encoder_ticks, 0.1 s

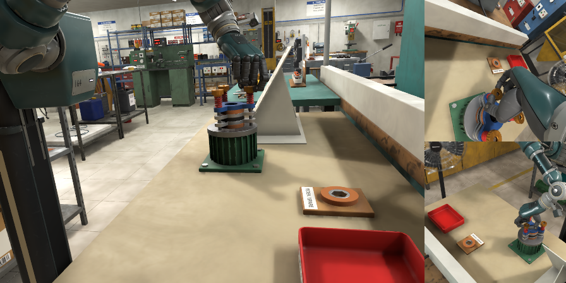R joints 125 18 -123 104 90 -89 132, 531 -62 167, 0 0 -100, 57 -82 0, 6, tips 25 33 106, 18 63 107, 6 45 63, -10 43 56, -22 41 51. Torso joints 610. Base. Camera 483 -772 264, -6 96 -28, 100 5 -7
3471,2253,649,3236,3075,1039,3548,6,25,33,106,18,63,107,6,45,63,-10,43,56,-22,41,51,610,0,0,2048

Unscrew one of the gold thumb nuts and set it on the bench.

3479,2272,650,3264,3058,1051,3530,0,18,58,88,25,36,87,6,45,63,-10,43,56,-21,41,51,610,0,0,2048
